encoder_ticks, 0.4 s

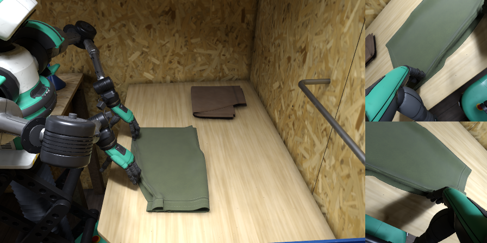R joints 97 31 -123 129 -128 71 -68, 303 -47 47, -30 2 -95, 95 -6 -31, 96, tips 15 -13 123, 21 106 124, 4 106 126, -13 107 121, -29 104 102. L joints 72 77 -105 142 38 -67 74, 276 199 43, -30 2 -95, -95 6 30, 96, tips 15 12 123, 21 -106 124, 4 -106 125, -13 -107 122, -27 -102 103. Torso joints 313. Base. Camera 505 -848 773, 2 84 -54, 100 -4 -2
3149,2404,654,3516,593,2856,1278,96,15,-13,123,21,106,124,4,106,126,-13,107,121,-29,104,102,2863,2921,856,3665,2477,1288,2894,96,15,12,123,21,-106,124,4,-106,125,-13,-107,122,-27,-102,103,313,0,0,2048

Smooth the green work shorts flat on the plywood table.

3208,2494,656,3522,646,2826,1174,96,15,-13,123,21,106,124,4,106,126,-12,107,121,-29,104,102,2882,2838,892,3649,2524,1230,2925,96,15,12,123,21,-106,124,4,-107,125,-12,-107,122,-28,-105,102,313,0,0,2048
